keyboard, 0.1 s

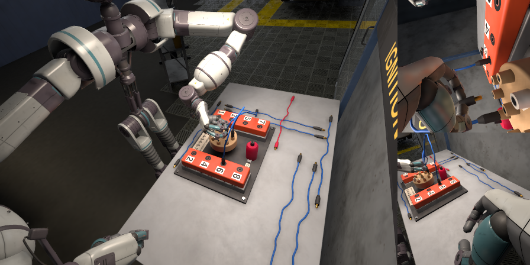R -280 560 186, -26 80 53, 96 18 20, 6, tips 24 39 133, 26 77 135, 8 54 93. L 46 626 623, 90 34 -26, 23 12 97, 0, tips 25 -45 133, 30 -73 135, 9 -57 76. Base. Camera 807, -10 70 70, 99 14 0

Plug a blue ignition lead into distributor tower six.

R> x1 L> f3 i1 l2 middle 0 1 1
